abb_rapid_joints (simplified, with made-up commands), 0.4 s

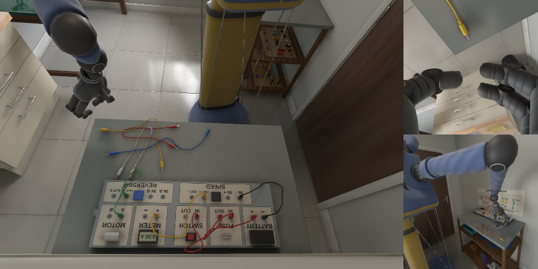R joints 99 89 -123 115 -85 -25 164, 413 -744 160, -14 -36 -92, 73 -67 15, 20, tips 0 -22 159, 15 21 160, -15 21 160. Torso joints 870. Base. Camera 961 -482 793, -49 17 -86, 21 97 8
MoveAbsJ [98.7,88.7,-122.8,114.6,-85.4,-25.3,163.7], v10, fine, tool0;
g_MoveTo 20.4;
Set_thumb [0.0,-22.2,158.5];
Set_index [15.2,20.7,160.0];
Set_middle [-15.2,20.6,160.1];
Set_torso [870.3];
Set_base [0.0,0.0,0.0];

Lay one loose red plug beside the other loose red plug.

MoveAbsJ [98.4,88.8,-122.7,114.8,-84.5,-25.0,160.6], v20, fine, tool0;
g_MoveTo 20.1;
Set_thumb [0.0,-22.5,158.5];
Set_index [15.2,20.5,160.1];
Set_middle [-15.2,20.9,160.0];
